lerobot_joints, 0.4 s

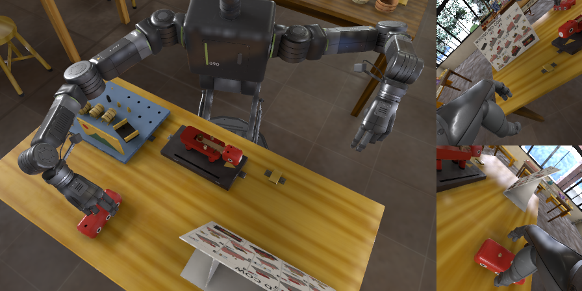R joints 92 38 -73 47 111 -80 -67, 643 -287 46, 0 0 -100, 30 95 0, 88, tips 15 -5 125, 24 98 126, 6 98 125, -10 41 66, -21 39 60. L joints 100 110 -68 121 105 -72 -4, 339 448 157, 0 -1 -100, -96 29 0, 58, tips 15 -10 125, 23 -83 125, 6 -83 125, -10 -41 66, -21 -39 60. Torso joints 187. Base. Camera 933 115 900, -54 -9 -83, -18 98 1
{"right_j1.pos": 92.2, "right_j2.pos": 37.9, "right_j3.pos": -72.6, "right_j4.pos": 46.6, "right_j5.pos": 110.6, "right_j6.pos": -80.3, "right_j7.pos": -66.7, "right_grip.pos": 92, "right_thumb_x.pos": 14.7, "right_thumb_y.pos": -4.9, "right_thumb_z.pos": 124.8, "right_index_x.pos": 23.9, "right_index_y.pos": 98.2, "right_index_z.pos": 125.7, "right_middle_x.pos": 6.4, "right_middle_y.pos": 97.7, "right_middle_z.pos": 125.4, "right_ring_x.pos": -9.9, "right_ring_y.pos": 40.6, "right_ring_z.pos": 66.4, "right_little_x.pos": -21.1, "right_little_y.pos": 38.7, "right_little_z.pos": 59.9, "left_j1.pos": 100.1, "left_j2.pos": 109.9, "left_j3.pos": -68.5, "left_j4.pos": 120.9, "left_j5.pos": 104.5, "left_j6.pos": -72.4, "left_j7.pos": -4.0, "left_grip.pos": 60, "left_thumb_x.pos": 14.7, "left_thumb_y.pos": -9.9, "left_thumb_z.pos": 124.7, "left_index_x.pos": 23.3, "left_index_y.pos": -82.7, "left_index_z.pos": 125.3, "left_middle_x.pos": 6.2, "left_middle_y.pos": -83.1, "left_middle_z.pos": 125.4, "left_ring_x.pos": -9.8, "left_ring_y.pos": -40.7, "left_ring_z.pos": 66.3, "left_little_x.pos": -21.4, "left_little_y.pos": -38.7, "left_little_z.pos": 59.8, "t1.pos": 186.8, "forward.pos": 0.0, "left.pos": 0.0, "turn_left.pos": 0.0}

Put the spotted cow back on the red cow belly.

{"right_j1.pos": 91.2, "right_j2.pos": 37.7, "right_j3.pos": -72.3, "right_j4.pos": 46.2, "right_j5.pos": 110.7, "right_j6.pos": -79.8, "right_j7.pos": -67.7, "right_grip.pos": 84, "right_thumb_x.pos": 14.7, "right_thumb_y.pos": -1.9, "right_thumb_z.pos": 124.8, "right_index_x.pos": 23.9, "right_index_y.pos": 94.2, "right_index_z.pos": 125.8, "right_middle_x.pos": 6.4, "right_middle_y.pos": 92.7, "right_middle_z.pos": 125.4, "right_ring_x.pos": -10.0, "right_ring_y.pos": 40.6, "right_ring_z.pos": 66.3, "right_little_x.pos": -20.8, "right_little_y.pos": 38.6, "right_little_z.pos": 60.0, "left_j1.pos": 100.1, "left_j2.pos": 109.8, "left_j3.pos": -68.5, "left_j4.pos": 120.8, "left_j5.pos": 104.7, "left_j6.pos": -72.5, "left_j7.pos": -4.2, "left_grip.pos": 61, "left_thumb_x.pos": 14.7, "left_thumb_y.pos": -10.0, "left_thumb_z.pos": 124.7, "left_index_x.pos": 23.2, "left_index_y.pos": -81.8, "left_index_z.pos": 125.4, "left_middle_x.pos": 6.2, "left_middle_y.pos": -82.4, "left_middle_z.pos": 125.4, "left_ring_x.pos": -9.8, "left_ring_y.pos": -40.7, "left_ring_z.pos": 66.4, "left_little_x.pos": -21.2, "left_little_y.pos": -38.7, "left_little_z.pos": 59.8, "t1.pos": 186.8, "forward.pos": 0.0, "left.pos": 0.0, "turn_left.pos": 0.0}
